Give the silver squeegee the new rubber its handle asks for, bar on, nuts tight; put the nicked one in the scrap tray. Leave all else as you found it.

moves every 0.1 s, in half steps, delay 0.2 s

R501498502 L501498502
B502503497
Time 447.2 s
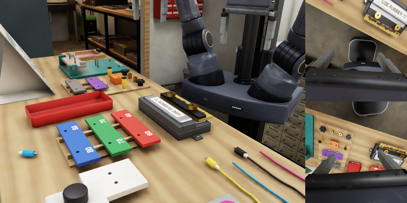C523 R499532500500600500578500438110e525484574 L564541439500600500422500562110e635483473

B509510489
R502500499 L502500499 B518519477
B526528466
B533535457
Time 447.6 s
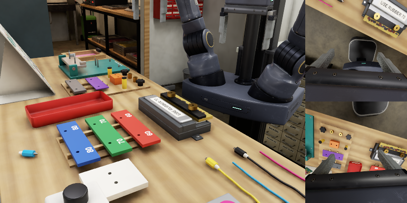C523 R499532500500600499577500436110e526484572 L563540437500600500423501564110e634483470

B540542449
B543545445
B546547442
B544545444
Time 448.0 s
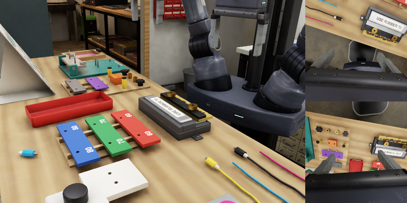C523 R496532492500600500568500426110e532484562 L551540421500600500432500573110e628483448

B543544446
B537539451
B531533459
B523525470
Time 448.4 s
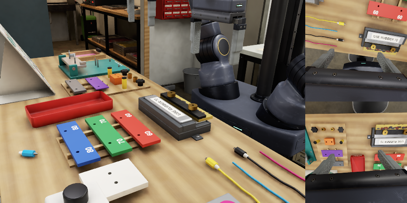C523 R492532483500600500555500416110e539484546 L535541404500600500445500584110e614483418

B515516481
B507507491
hold
hold
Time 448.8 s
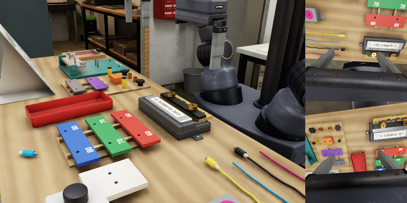C523 R489532479500600500548500412110e542484537 L525541397500600500452500588110e604483402

hold
hold
R505518503500538500460 L503512513500540500460
R512538509500576500460 L507526529500582500460
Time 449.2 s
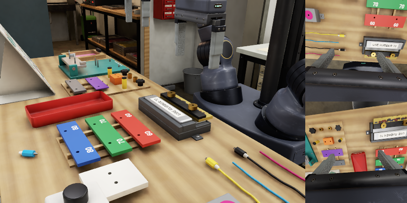C523 R489532480500600500548500412110e542484537 L525541398500600500452500588110e604483402

R515550512500596500460 L510534535500604500460
R515552512500604500460 L510534535500608500500
R515554512500608500460 L508534535502612500460
R515552512500606500465 L508534535502610500460
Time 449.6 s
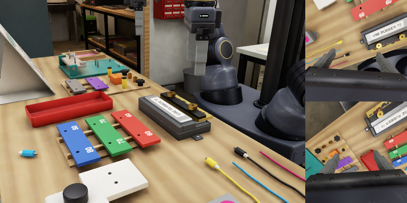C523 R491541481500600500495500400080e544483538 L526546403500600500509500600098e604483401

R515552512500606500500 L507534537500608500462
R515552512500606500500 L507534537500608502500
R515552512500606500500 L508534535500608502500
R515552512500606500500 L510534535500610500500
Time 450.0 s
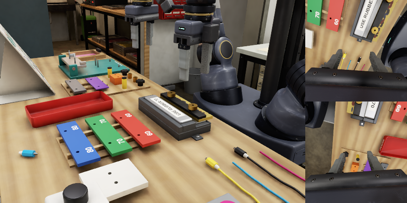C523 R494552484500600500426500432049e547483540 L528554411501600500578500563063e604483400

R514552510500606502500 L509534537500610500500
R514552510500604502500 L508534535500610500500
R514548512500598500500 L508534535500610500500
R512540509500586500500 L508534535502610500500
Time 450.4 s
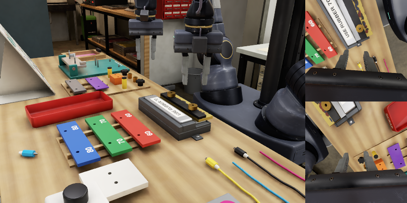C523 R497564486500600500400500503038e548483541 L529561418500600500599500488038e603484399

R509524506500552500500 L508532533502604500500
L509530531500592500500
L505518520500558502500
R502498500500500500500
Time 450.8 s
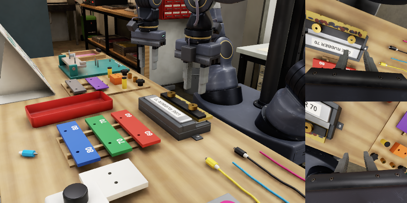C523 R499571487500600500414500551038e548483541 L531569425500600500563500422038e600485397

R502498499 L502498500500502500500
hold
hold
hold
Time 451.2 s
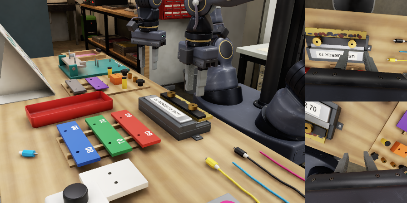C523 R499571487500600500414500551038e548483541 L531570427500600500548500412038e598485397

hold
L504498501
R504498501
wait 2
R502498500
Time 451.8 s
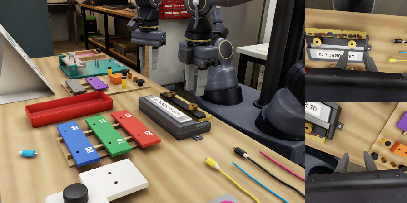C523 R499571487500600500414500551038e548483541 L531570427500600500549500413038e598485397

hold
L503506503500522500500
L502516507502558500500
L503526511502584500500
L503528513500596500500
L503524513500588502500
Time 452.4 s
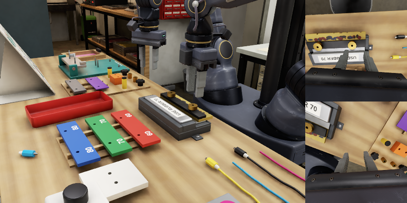C523 R499571487500600500414500551038e548483541 L531572427500600500531500405038e597486396

L502518509500564502500
L502514507500552500500
L503514505500546498500e474530456
L503516505500540500500e466548430
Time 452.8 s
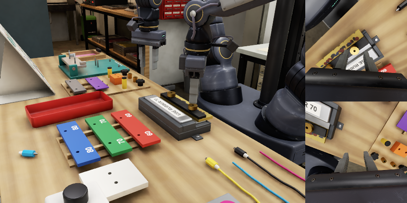C523 R499571487500600500414500551038e548483541 L531577430500600500472500404038e594488393

L502522500501522502500e471542445
L501524502
L503522503500500500500
L502514500
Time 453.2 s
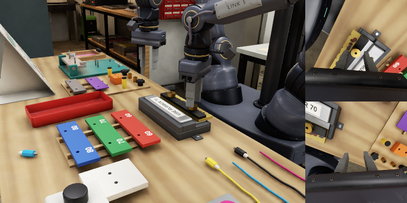C523 R499571487500600500414500551038e548483541 L531581430500600500447500415038e588495384

L502506500
hold
hold
L502498500500500500462
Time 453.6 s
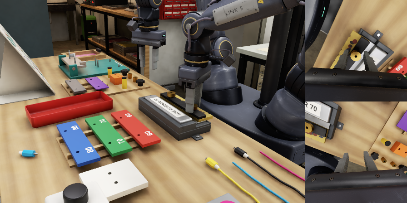C523 R499571487500600500414500551038e548483541 L531584430500600500447500415038e586496383

hold
hold
hold
hold
hold
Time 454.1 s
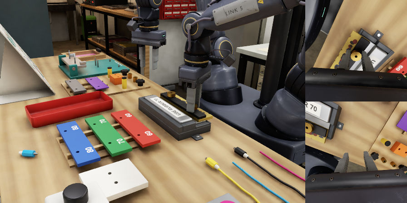C523 R499571487500600500414500551038e548483541 L532584431500600500447500415025e586496383

L502500500500498500500
L502500500500464500500
L502500500500416500500
L502500500500384500500
L502500500500378500500
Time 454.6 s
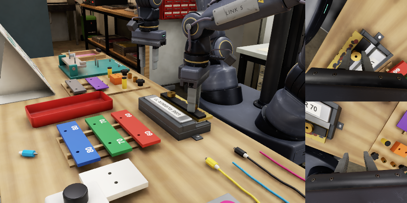C523 R499571487500600500414500551038e548483541 L532584431500600500463500407024e586495384

L502500500500376500500
L502500500498374500500
L500500500498374500500
L500500500500378500500
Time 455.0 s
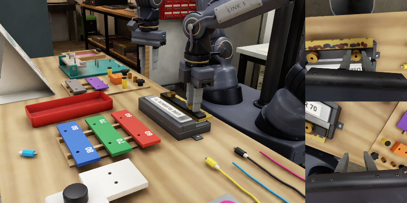C523 R499571487500600500414500551038e548483541 L532584431500600500548500412024e589491389

L500500500500376500500
L500500500498378500500
L500500498498378500500
L502500499500376500500
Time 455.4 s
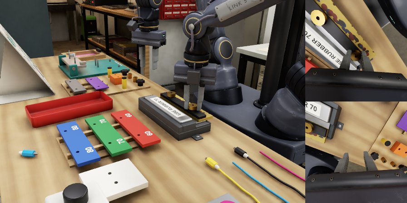C523 R499571487500600500414500551038e548483541 L531584431500600500599500483024e590488395

L502500499500378500500
L502500499500378498500
L502500499500378498500
L502500499500378500500
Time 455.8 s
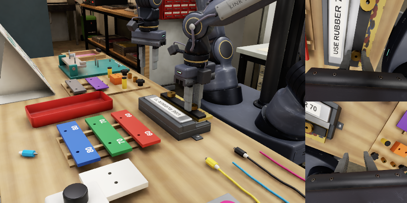C523 R499571487500600500414500551038e548483541 L531584431500600500581500558024e591486400

L502500499500374500500
L502500499500378500500
L504500499500376500500
L504500499500376500500
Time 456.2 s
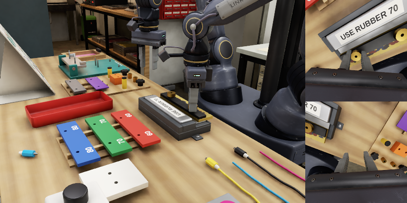C523 R499571487500600500414500551038e548483541 L531584431500600500494500600024e592484404

L504500499500378500500
L504500501500376500500
L504500501500378500500
L504500501500378500500
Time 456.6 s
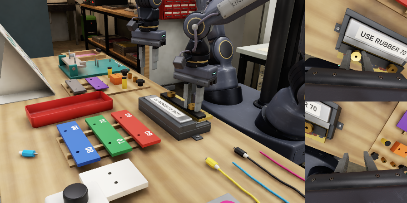C523 R499571487500600500414500551038e548483541 L531584430500600500418500558024e593483409

L504500501500378500500
L504500501500378500500
L504500501500376500500
L502500500500376500500
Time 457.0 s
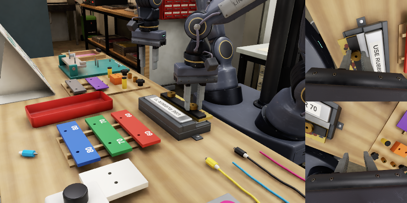C523 R499571487500600500414500551038e548483541 L531584430500600500404500473024e594481413

L502500500500400500500
L502500500500424500500
L502500500500440500500e501498527
L502500500500446500500e501496560
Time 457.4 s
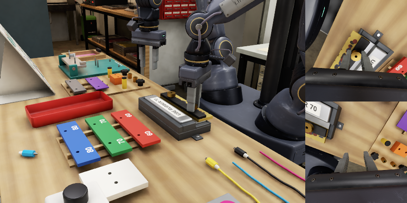C523 R499571487500600500414500551038e548483541 L532584431500600500453500412024e595480418

L502500500500454500500e502498583
L502500500500472500500
Le500500525
hold
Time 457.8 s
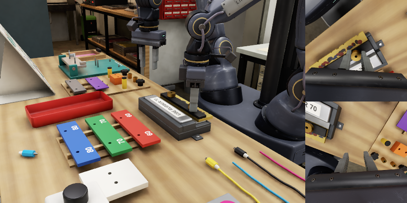C523 R499571488500600500414500551038e548483541 L532584431500600500487500401024e595480429

hold
L500500500500500500514
hold
hold
hold
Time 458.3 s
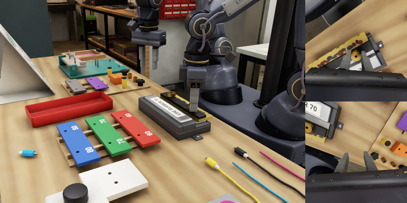C523 R499571487500600500414500551038e548483541 L532584431500600500489500401024e595480432

hold
hold
L504498499500512502500e501500502
L504498499500554502500e503500497
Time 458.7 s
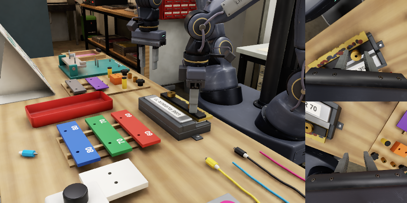C523 R499571487500600500414500551038e548483541 L531584431500600500489500401038e595480432

L502498500500598500500
L502500500500618500500
L502500500500622500500
L502498500500624500500
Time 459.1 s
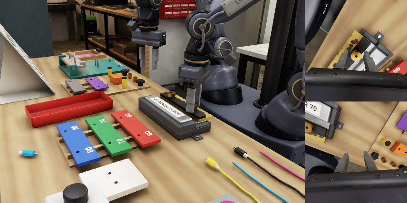C523 R499571488500600500414500551038e548483541 L531584431500600500445500417038e595480431

L502498500500620500500
L502498500500622500500
L502500500500624500500
L502500500502624500500
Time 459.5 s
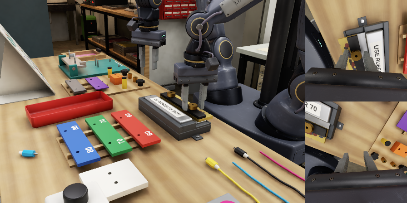C523 R499571487500600500414500551038e548483541 L531584431500600500400500491038e595480423

L502500500502624500500
L502498499500624500500
L502498500500624500500
L502498500500620500500
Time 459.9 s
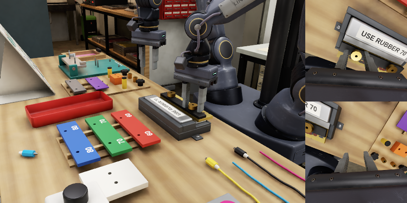C523 R499571487500600500414500551038e548483541 L531584431500600500432500573038e594481416

L502500500500622500500
L502500500500624500500
L504500501500620500500
L502498500500622502500
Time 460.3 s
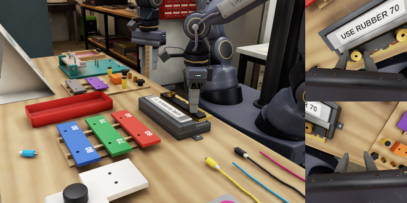C523 R499571487500600500414500551038e548483541 L531584431501600500514500599038e593482411

L502498499500624502500e500504485
L502498499500622500500
L502500500500622500500
L502500500500620500500
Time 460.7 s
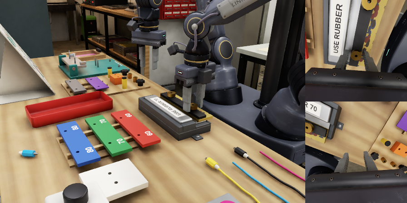C523 R499571487500600500414500551038e548483541 L531584431500600500587500550038e593483407

L502500500500622500500
L502498500500624500500
L502498500500626500500
L502498500500624500500
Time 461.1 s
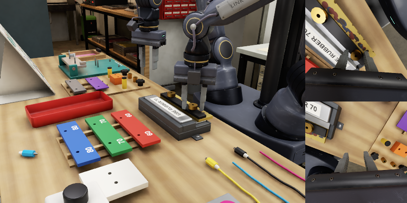C523 R499571487500600500414500551038e548483541 L531584431500600500597500476038e592484403

L502500500500622500500
L502500500502624500500
L502500500502614500500
L502498500500570500500
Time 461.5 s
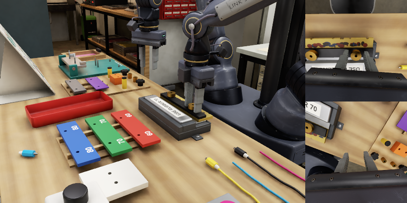C523 R499571487500600500414500551038e548483541 L531584431500600499531499405038e591486398

hold
hold
L502500500500500500462
hold
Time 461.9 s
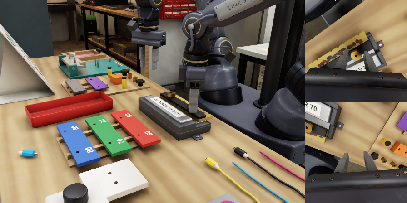C523 R499571487500600500414500551038e548483541 L531584431500600500489500401038e590488395

hold
hold
hold
hold
hold
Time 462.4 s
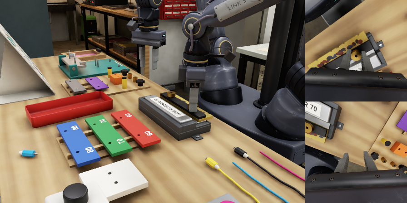C523 R499571487500600500414500551038e548483541 L531584431500600500489500401024e590488395

L502498500500468502500
L502498499500420502500
L502498499500388500500
L502498499500378500500
L502498499500378500500
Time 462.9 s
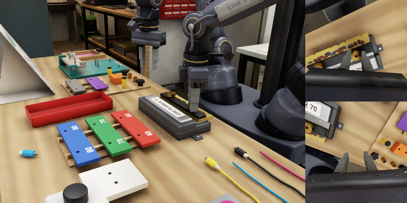C523 R499571487500600500414500551038e548483541 L531584431500600500505500400024e590487396

L502498499500376500500
L502498499500378500500
L502498499500376500500
L504498501500376500500
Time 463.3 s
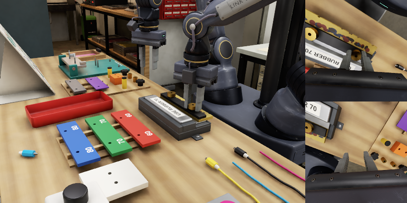C523 R499571487500600500414500551038e548483541 L531584431500600500586500449024e591485401

L504498501500376500500
L504498501500376500500
L504498501500378500500
L504498501500378498500
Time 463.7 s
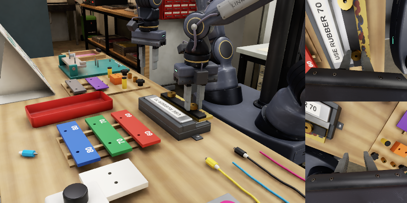C523 R499571487500600500414500551038e548483541 L531584431500600500593500537024e593484405

L504498501500378498500
L502498500500378498500
L502498500500378498500
L501498502500378500500
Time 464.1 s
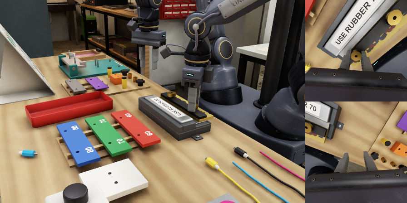C523 R499571487500600500414500551038e548483541 L532584431500600500529500596024e593482409

L501498502500378500500
L501498502500376500500
L501498502500378500500e502496532
L501498502500378500500
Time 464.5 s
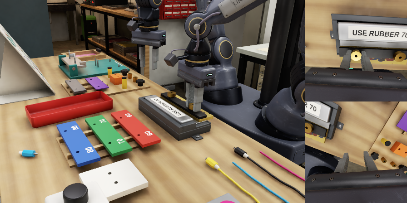C523 R499571487500600500414500551038e548483541 L532584431500600500443500582024e594481413

L501498502500378500500
L501498502500378500500
L500498502500378500500
L500498500500378500500
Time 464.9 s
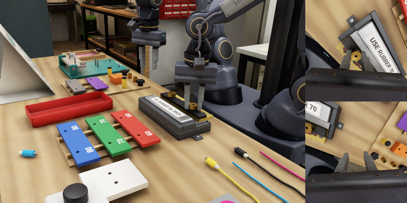C523 R499571487500600500414500551038e548483541 L532584431500600500400500507024e595480419

L500498500500376500500
L500498500500378500500
L502500500500376500500e498502572
L502498499500408500500e497504578
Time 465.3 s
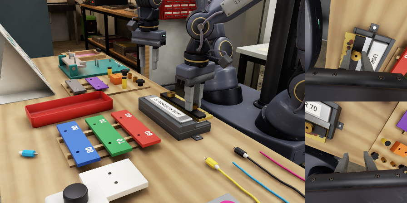C523 R499571487500600500414500551038e548483541 L531584431500600500432500427024e595480426

L502498499500456500500
hold
hold
L502498499500500500514
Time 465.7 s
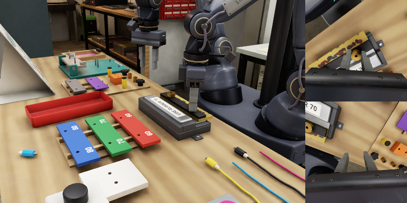C523 R499571488500600500414500551038e548483541 L531584431500600500489500401024e595480438

hold
hold
hold
L502500500
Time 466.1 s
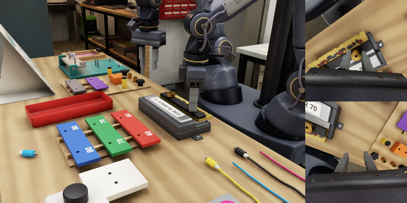C523 R499571488500600500414500551038e548483541 L531584431500600500490500401032e595480438

L502500500500532500500e499502504
L502500500500580500500
L502498500500612500500
L502498499500620500500
